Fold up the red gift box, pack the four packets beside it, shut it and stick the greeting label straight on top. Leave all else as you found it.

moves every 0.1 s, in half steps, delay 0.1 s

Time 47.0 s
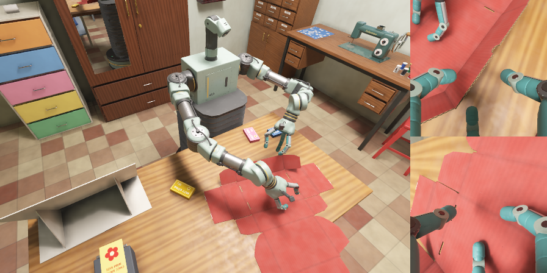C546 R594713367565576503425565493063t500459646i534521646m468519646e497663405 L590695421465583456407473523065t500541646i536479646m470474646e639669506

Ri496517500m472526499 L578520490533510474500
Ri498517500m472526499 L562536477
L548540477508502492500
Ri500516500 L536538496
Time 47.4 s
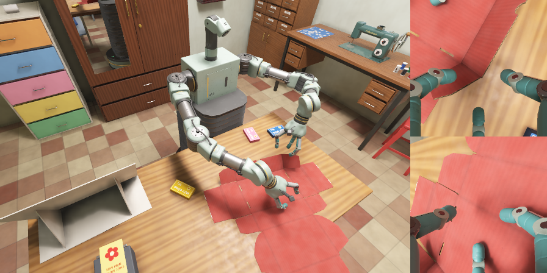C546 R593713368565576504425565493064t500459646i532522646m465520646e497663406 L603697421477595477405483525066t500541646i536479646m464479647e638656501

Ri501516500m473525498 L529534520
Ri502516500 L525530537
Ri503516500 L518530543
L512532542
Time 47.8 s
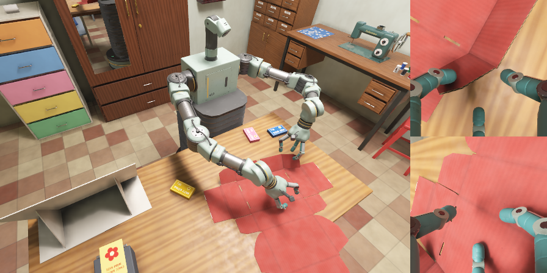C546 R593713368565576504425565493064t500459646i532522646m465520646e497662406 L609703423479595477404484525067t500541646i536479646m464479647e639659503

Ri504515501m473526498 L505532538
Ri505515501 L500532535i500500501
L497526530
Ri506515501 L496516517
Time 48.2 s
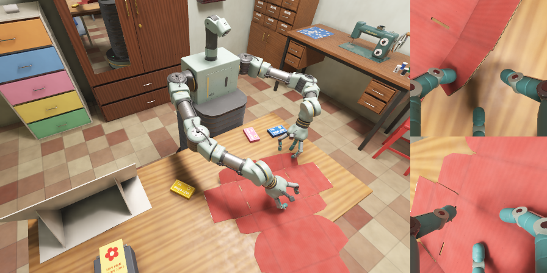C546 R593713368565576504425565493064t500459646i532522646m465520646e497663406 L610709429479595477404485525067t500541646i536479646m464479647e642662510

Ri507515501 L499502502i499500500
L500484482i498500500
Ri508514501 L499464467e483484463
Ri509514501 L498440464
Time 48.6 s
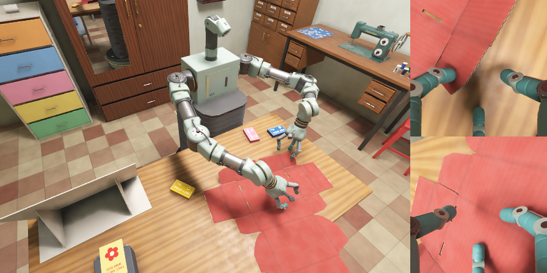C546 R593713368565576504425565493065t500459646i533522646m465520646e497663406 L610710431479595477404485525067t500541646i537479647m464479647e643663511

L491426471499500502500
Ri510514502 L475422487490498509500
L450436497477494518500
Ri511514502m472526498 L427462496466490529500
